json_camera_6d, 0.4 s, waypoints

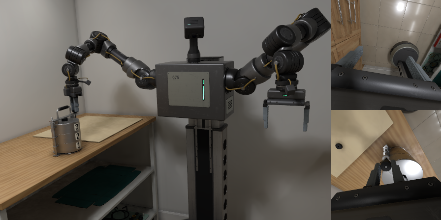R -473 -4 1663, 5 98 21, 66 13 -74, 27. L 395 52 1047, 4 98 21, -89 -5 45, 110. Base. Camera 1368, -4 -98 -21
{"right": {"position": [-0.473, -0.004, 1.663], "rotation": [0.752, -0.175, 0.636, 0.658, 0.131, -0.742], "gripper": 0.027}, "left": {"position": [0.395, 0.052, 1.047], "rotation": [-0.446, 0.205, -0.871, -0.894, -0.055, 0.445], "gripper": 0.110}, "base": [0.000, 0.000, 0.000]}

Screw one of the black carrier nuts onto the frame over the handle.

{"right": {"position": [-0.473, -0.004, 1.661], "rotation": [0.983, -0.083, 0.163, 0.177, 0.199, -0.964], "gripper": 0.042}, "left": {"position": [0.394, 0.052, 1.048], "rotation": [-0.446, 0.206, -0.871, -0.894, -0.054, 0.445], "gripper": 0.110}, "base": [0.000, 0.000, -0.001]}
